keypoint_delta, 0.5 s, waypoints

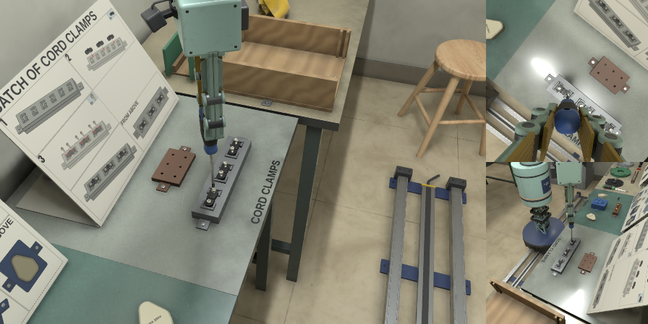R -54 506 599, 0 100 0, -24 0 97, 32. Camera 726, 0 71 70, 100 0 0

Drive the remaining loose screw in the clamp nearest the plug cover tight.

R499504503503501540495501461
